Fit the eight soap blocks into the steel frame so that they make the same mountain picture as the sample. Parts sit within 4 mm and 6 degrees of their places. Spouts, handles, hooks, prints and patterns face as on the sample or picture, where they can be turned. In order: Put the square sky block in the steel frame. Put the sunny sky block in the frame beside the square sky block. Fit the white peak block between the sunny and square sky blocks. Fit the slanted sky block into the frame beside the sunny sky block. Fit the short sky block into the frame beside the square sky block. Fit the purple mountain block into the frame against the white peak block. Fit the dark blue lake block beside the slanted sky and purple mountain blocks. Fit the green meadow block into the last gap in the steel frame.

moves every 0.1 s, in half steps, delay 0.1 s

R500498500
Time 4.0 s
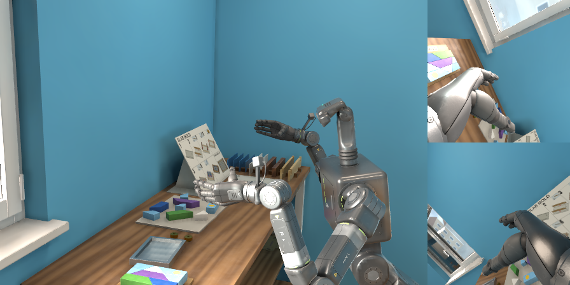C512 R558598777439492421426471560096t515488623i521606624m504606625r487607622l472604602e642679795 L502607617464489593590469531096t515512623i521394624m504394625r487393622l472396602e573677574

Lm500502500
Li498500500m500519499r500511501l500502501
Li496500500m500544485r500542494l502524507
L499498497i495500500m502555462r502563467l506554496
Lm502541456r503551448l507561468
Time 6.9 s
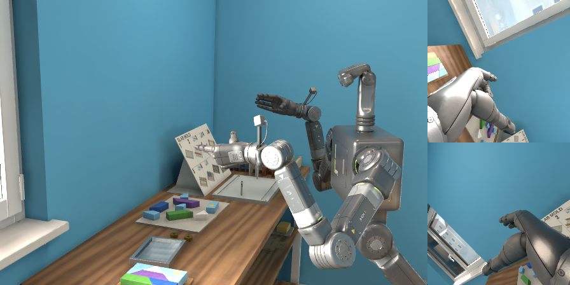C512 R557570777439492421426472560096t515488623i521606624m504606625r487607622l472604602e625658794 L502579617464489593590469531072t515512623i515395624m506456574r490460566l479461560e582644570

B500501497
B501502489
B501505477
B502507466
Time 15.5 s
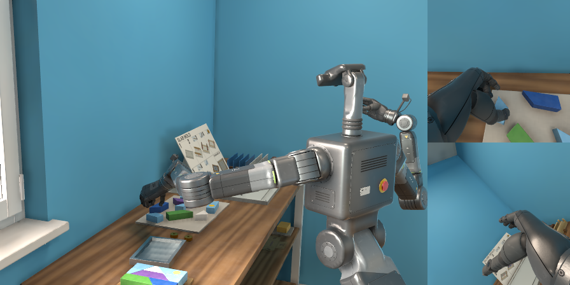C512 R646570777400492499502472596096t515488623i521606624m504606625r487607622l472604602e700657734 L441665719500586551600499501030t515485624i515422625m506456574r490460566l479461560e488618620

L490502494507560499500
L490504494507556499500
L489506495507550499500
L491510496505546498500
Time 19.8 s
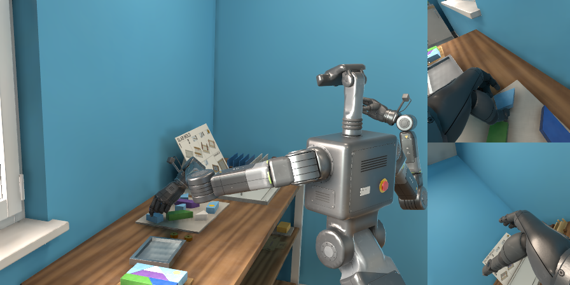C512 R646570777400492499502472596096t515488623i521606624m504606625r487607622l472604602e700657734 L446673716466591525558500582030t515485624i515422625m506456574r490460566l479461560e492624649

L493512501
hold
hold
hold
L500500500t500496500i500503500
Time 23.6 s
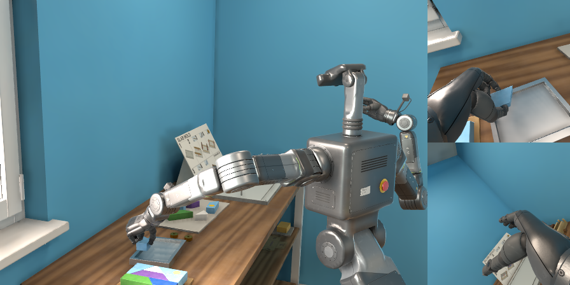C512 R646570776400492499502471596096t515488623i521606624m504606625r487607622l472604602e700657734 L444668634509591541598500479019t516477624i516431625m506455563r490457556l478458550e516588564

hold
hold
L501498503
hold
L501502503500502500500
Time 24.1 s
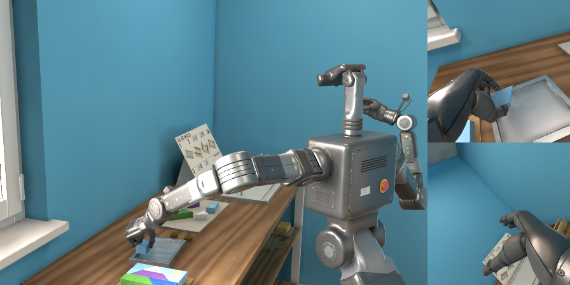C512 R646570776400492499502471596096t515488623i521606624m504606625r487607622l472604602e700657734 L444670634509591541598500478019t516477624i516431625m506455563r490457556l478458550e516588565

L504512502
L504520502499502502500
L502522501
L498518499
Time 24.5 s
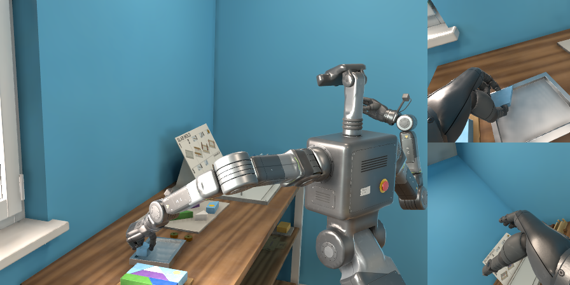C512 R646570776400492499502471596096t515488623i521606624m504606625r487607622l472604602e700657734 L445672633509591541597500477019t516476624i516431625m506455563r490457556l478458550e515589565

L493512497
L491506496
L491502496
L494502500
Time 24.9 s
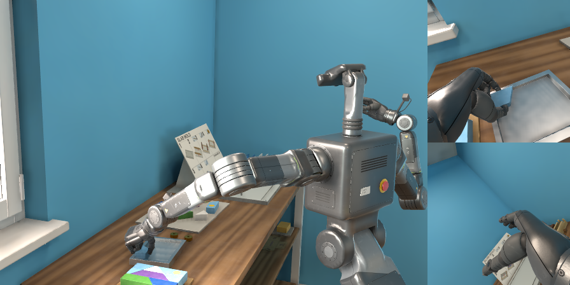C512 R646570776400492499502471596096t515488623i521606624m504606625r487607622l472604602e700657734 L444675633509591541597501477019t516476624i516431625m506455563r490457556l478458550e514590566

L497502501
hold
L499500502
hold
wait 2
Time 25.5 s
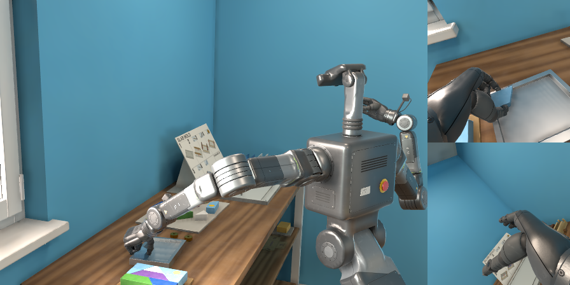C512 R646570776400492499502471596096t515488623i521606624m504606625r487607622l472604602e700657734 L443676632509591541597500477019t516477624i516431625m506455563r490457556l478458550e514591566

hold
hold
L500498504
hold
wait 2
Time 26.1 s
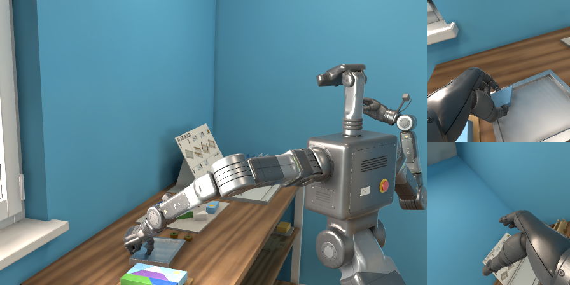C512 R646570776400492499502471596096t515488623i521606624m504606625r487607622l472604602e700657734 L443675633509591541597501477019t516477624i515431625m506455563r490457556l478458550e513590566

L499498502t501491498i501508498
L499496502t500499500i500501500
Lt500501500i500499500
L499494502t500502500i500499500
Lt500502500i500498500
L500490504t500502500i500498500
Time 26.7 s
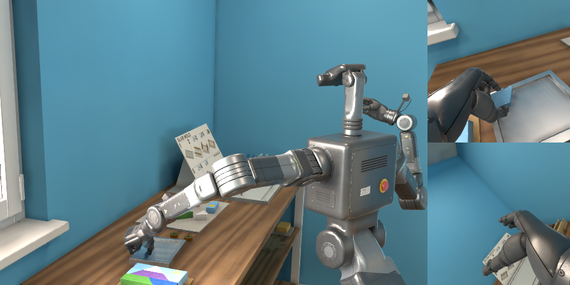C512 R646570776400492499502471596096t515488623i521606624m504606625r487607622l472604602e700657734 L443675632509591541597500477021t516479624i515429625m506455563r490457556l478458550e514590566

L503472508498504499500t500505500i500494500m500501503r500502502l500501502
L506452516496510500500m500501507r500501504l500501503
L516448539490528502500m500502507r500502507l501502506
L527460565484546506500m500500506l500500504
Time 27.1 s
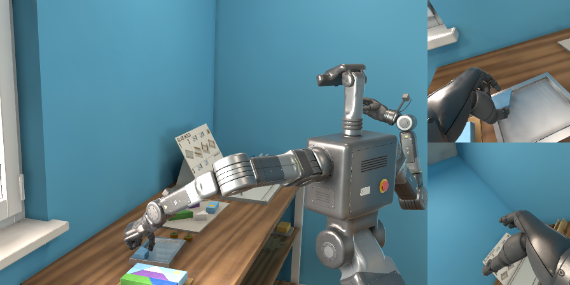C512 R646569776400492499502471596096t515488623i521606624m504606625r487607622l472604602e700657734 L444670634510591540597500474028t516483624i515424625m506456566r490458558l478459552e515589565

L536476586481560509500i500499500m500500505r500500504l500500502
L539488590480566511500r500500502l500500502
L539496590481566514500r500500502
L540496590482566516500
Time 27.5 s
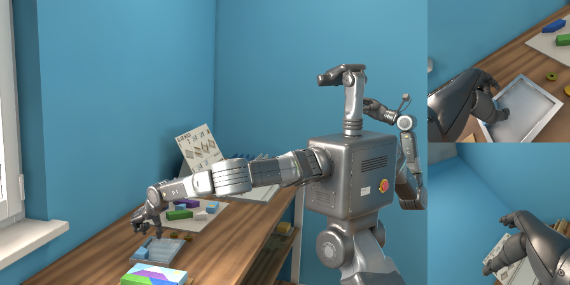C512 R646570776400492499502471596096t515488623i521606624m504606625r487607622l472604602e700657734 L450665647516596524582500442029t516484624i515422625m506457573r490459564l478460556e511593568

L543498589484564517500r500500502l500500502
L544498587488564519500r500501501
L544500587490566520500
L542498587493566523500l501501501
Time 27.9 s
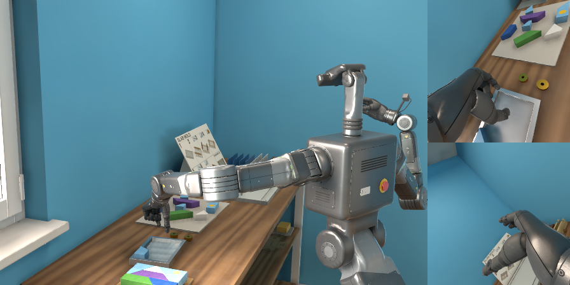C512 R646570776400492499502471596096t515488623i521606624m504606625r487607622l472604602e700657734 L458665663512599507549500413030t516484624i515422625m506457574r490459566l478460559e504599575

L543500585495564522500
L543498585497564523500
L543500583499564523500
L543498583501564524500
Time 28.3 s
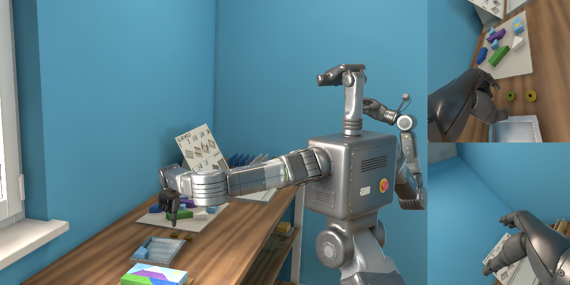C512 R646570776400492499502471596096t515488623i521606624m504606625r487607622l472604602e700657734 L466665679498600500507500400030t516484624i515422625m506457574r490460566l479461560e497606585

L542500580504564521500e474520558
L543500583507566520500e475522565
L541500580510564522500
L543502579511564520500
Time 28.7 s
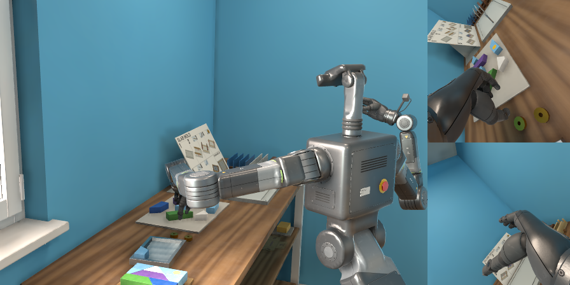C512 R646570776400492499502472596096t515488623i521606624m504606625r487607622l472604602e701658734 L474665695483598507463500407030t516484624i515422625m506457574r490460566l479461560e492610597

L541502578514564519500
L541500580516566518500
L537500578519564517500
L538502576519564512500
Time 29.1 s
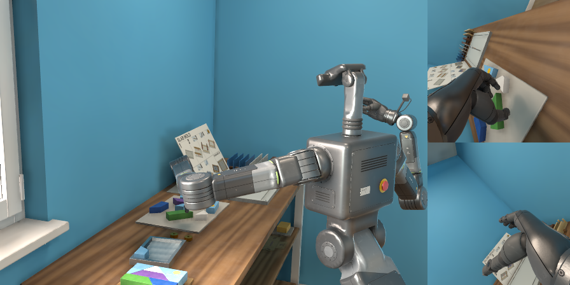C512 R646570776400492499502472596096t515488623i521606624m504606625r487607622l472604602e700657734 L482665712477594524427500431030t516484624i515422625m506457574r490460566l479461560e489616611

L538500576521566511500e498524584
L537502578522566509500
L535504577523564507500
L535508577522562505500
